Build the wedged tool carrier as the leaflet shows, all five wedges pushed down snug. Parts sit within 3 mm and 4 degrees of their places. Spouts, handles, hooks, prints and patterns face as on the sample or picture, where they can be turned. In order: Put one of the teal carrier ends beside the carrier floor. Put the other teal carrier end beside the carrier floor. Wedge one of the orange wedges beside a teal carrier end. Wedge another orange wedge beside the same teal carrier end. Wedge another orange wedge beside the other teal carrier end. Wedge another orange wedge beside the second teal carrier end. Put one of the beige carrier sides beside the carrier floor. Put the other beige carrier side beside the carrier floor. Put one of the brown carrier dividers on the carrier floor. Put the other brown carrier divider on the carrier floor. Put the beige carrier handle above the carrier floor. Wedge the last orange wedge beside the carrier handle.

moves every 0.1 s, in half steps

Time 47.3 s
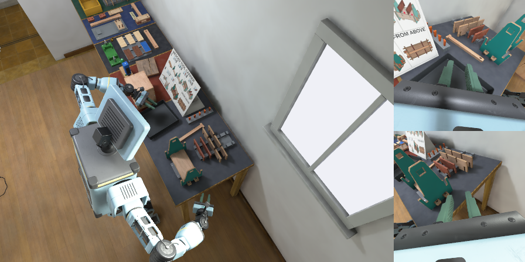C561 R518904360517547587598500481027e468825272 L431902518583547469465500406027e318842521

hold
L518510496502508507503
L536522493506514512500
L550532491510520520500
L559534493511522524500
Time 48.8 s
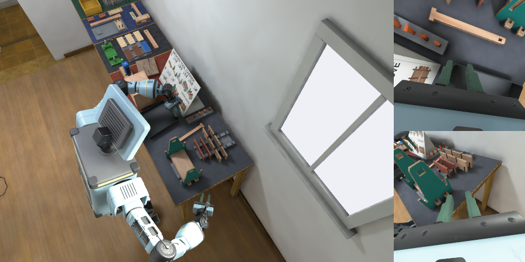C561 R518904360517547587598500481027e468825272 L471919513525593473427500432030e381862525

L557520502527518521500
L558520507525518520500
L554522515526518518500
L551522520526518515500
L538518520521514512500
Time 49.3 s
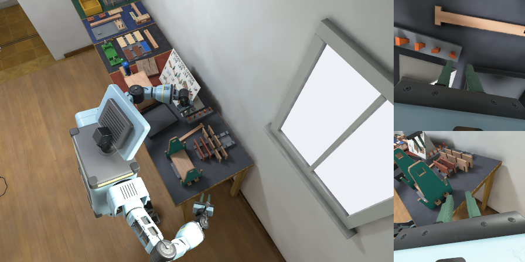C561 R518904360517547587598500481027e468825272 L486925516504600494416500446030e408860511

L523512516514508508500
L511508509508504503500
hold
L502500501
hold
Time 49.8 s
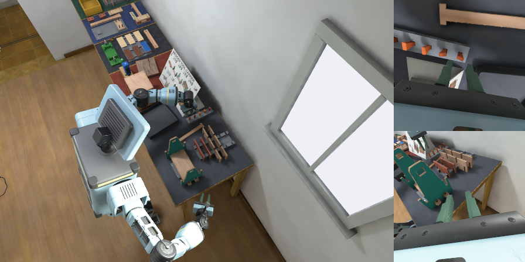C561 R518904360517547587598500481027e468825272 L490927518500600500414500449030e414859505

L500500500
L500500497498500499500
L495500491494492498500
L492500484489484494500
L489500481486478489500
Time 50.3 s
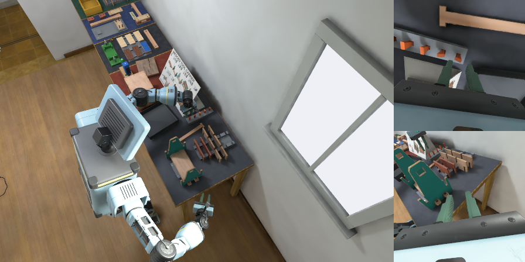C561 R518904360517547587598500481027e468825272 L489927516503600496417500444030e412860508

L488500480483474486500
L492498484481472485500
L496498489484470485500
L497502495485470483500
L498502499485470483500e457506525
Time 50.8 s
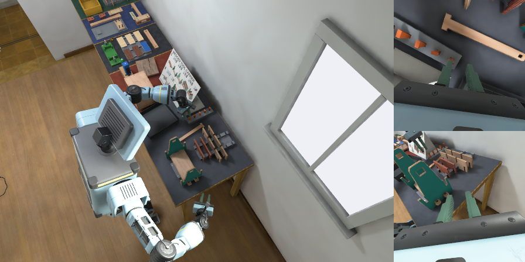C561 R518904360517547587598500481027e468825272 L487926512520597484435501424030e400863516

L499502502487470484500
L500500503488468483500
L500500503491468483500
L500502503492470481500
L502502504492470481500
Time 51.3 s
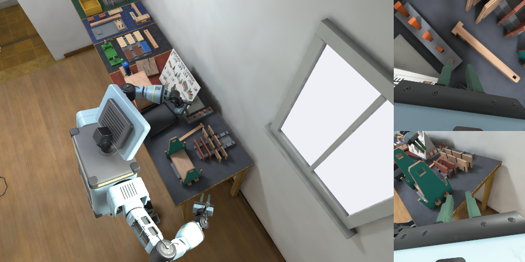C561 R518904360517547587598500481027e468825272 L487927513540590484460501408030e389866521

L502504504492468481500
L502502504495468481500
L500502503495470481500
L500502503498470480500
L501504506498468480500
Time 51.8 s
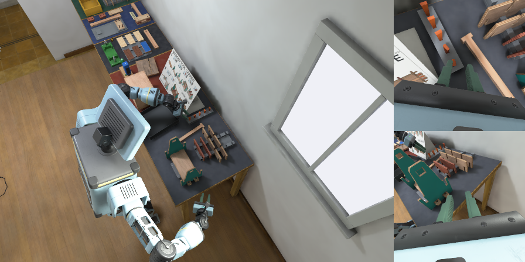C561 R518904360517547587598500481027e468825272 L487927514559580495489502401030e379869523

L502504504499468479500
L501502506500468480500
L501502506502470481500
L501502506504472482500
L500502503503478487500
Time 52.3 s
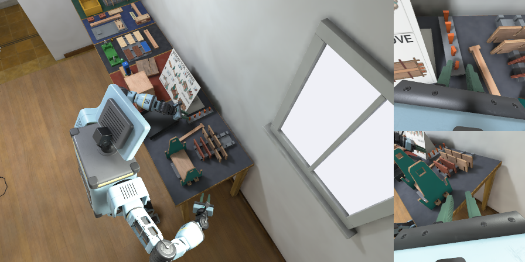C561 R518904360517547587598500481027e468825272 L487928515572568515518502402030e374877522

L500500503502484491500
L500500503501490496500
hold
hold
hold
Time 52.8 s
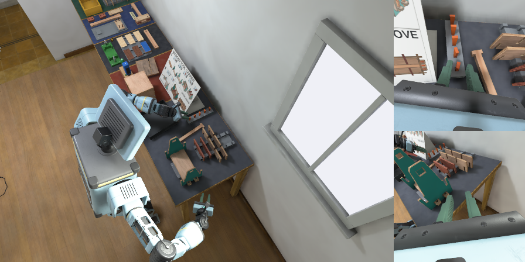C561 R518904360517547587598500481027e468825272 L487928516573565521526502403030e373880520

L506520502500502500500
L510540503
L512546501e513516487
L512536504500500497500e513510490
L508520503e507506495
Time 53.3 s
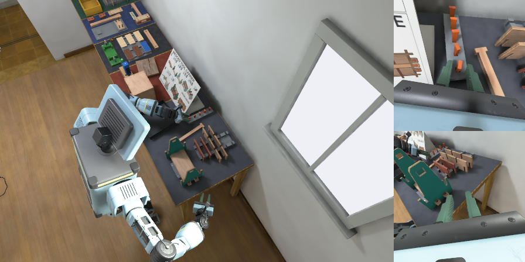C561 R518904360517547587598500481027e468825272 L490937517574564520525501403030e376883518

Le501504498
hold
L500498500500500500470
hold
hold
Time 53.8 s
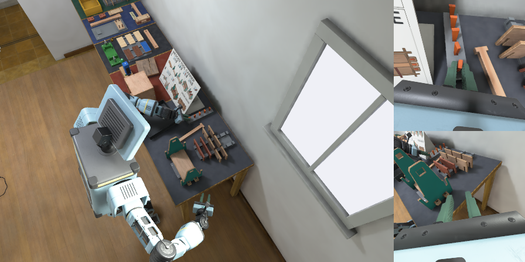C561 R518904360517547587598500481027e468825272 L490938517574564520525501403009e376883518

hold
hold
hold
hold
hold
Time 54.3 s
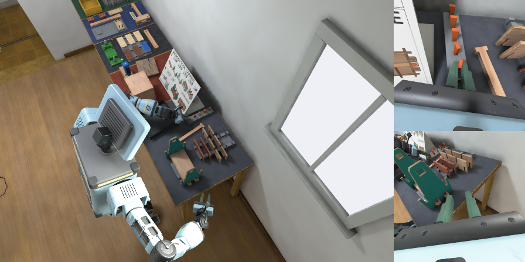C561 R518904360517547587598500481027e468825272 L490938517574564520525501403008e376883518

L500476500
L501454498500502500500
L500450487500512500500
L497460475500522500500
L496470466500530497500
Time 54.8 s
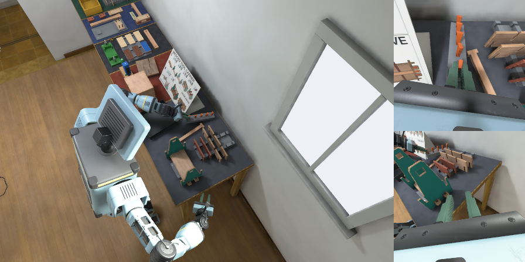C561 R518904360517547587598500481027e468825272 L490927513576564512514501401008e375878521

L497484459500534497500
L492494455500536497500
L490494451500538497500
L487496449498536499500
L484496446498536499500e504464511
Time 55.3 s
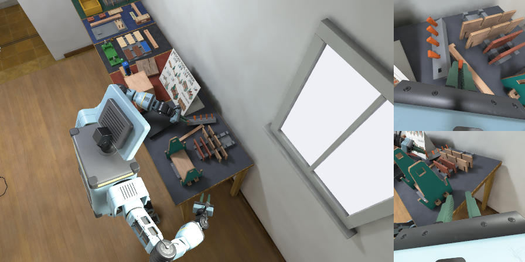C561 R518904360517547587598500481027e468825272 L487925500576563485480501402008e373871524

L481496444498536496500e505464509
L480494441498536496500
L479498440498536496500
L477496439497536495500
L474496436495536493500
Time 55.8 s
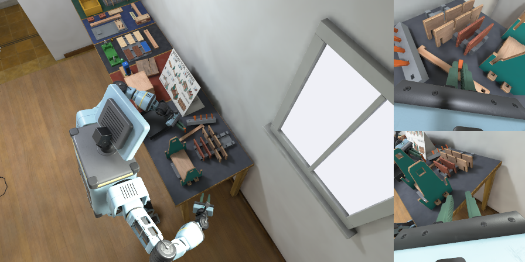C561 R518904360517547587598500481027e468826272 L482924484570559459449501414008e374865526

L474496436495536493500
L474498436495536493500
L473498438494534495500
L473500441494534495500
L473500443494536495500
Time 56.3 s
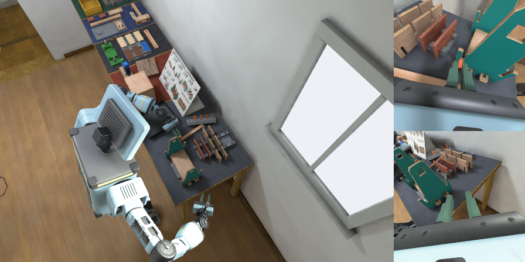C561 R518904360517547587598500481027e468825272 L474924467555552435424500435008e373874523

L477504451494534495500
L482508458494530495500
L490520467497520498500
L500530480
L503522490500502500500
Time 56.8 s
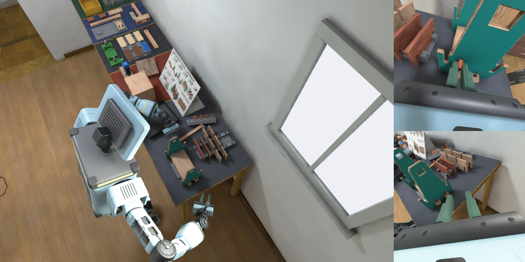C561 R518904360517547587598500481027e468825272 L472929458543549424413500451008e376881519

hold
hold
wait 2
L502502497502500501500
L504504495503500502500
L504502495505500504500
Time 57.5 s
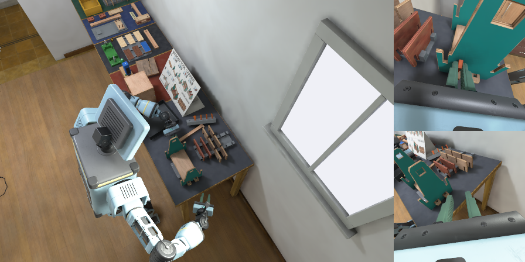C561 R518904360517547587598500481027e468825272 L472929457542550424413500451008e377881518

L502502497
L504502495504498501500
L504504495506498502500
L501504496
L501508496503500502500
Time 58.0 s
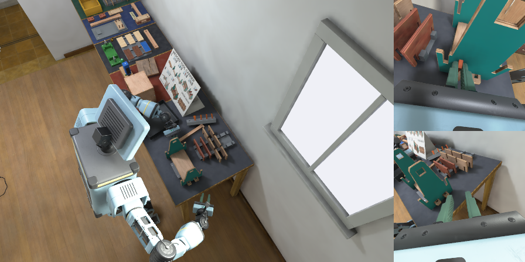C561 R518904360517547587598500481027e468825272 L473930456542554427413500450008e379879519

L501510498503500502500
L503510500
L500512500502500501500
L500518500503500502500
L500520500
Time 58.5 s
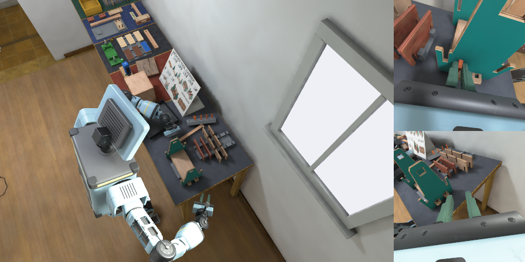C561 R518904360517547587598500481027e468825272 L473932456541555428413500451008e380880518

L499520502
L500520500504500501500
L500520500
L500520500
L499522502
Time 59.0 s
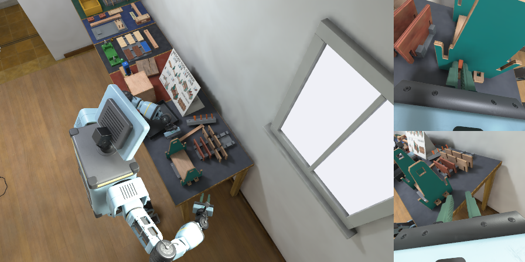C561 R518904360517547587598500481027e468826272 L473935455541557428413500451008e381881517

L499520502503500502500
L500520500
L499522502
L499522502
L500522503
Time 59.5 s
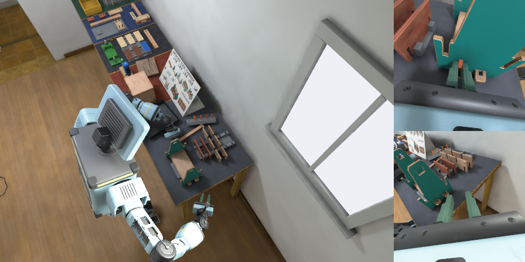C561 R518904360517547587598500481027e468825272 L473938455541557428413500451008e381882516

L499526502
L499530502
L499536502
L499540502
L499546502
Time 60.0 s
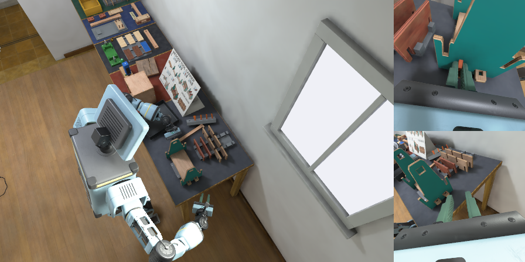C561 R517904360517547587598500481027e468826272 L473938455541555427413500451008e381883516

L499548502
R506502502 L503500502502500501500
L504490501
hold
hold
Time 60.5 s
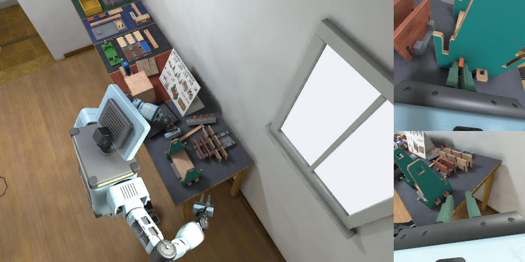C561 R518904360517547587598500481027e468826272 L474939456541557428413500451008e381883516

hold
hold
hold
hold
hold
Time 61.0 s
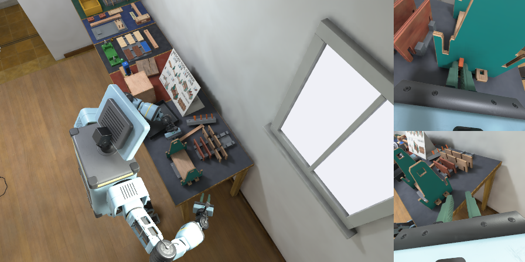C561 R518904360517547587598500481027e468826272 L474938456541557428413501451008e382883516

hold
hold
L500500500500500500500
hold
hold
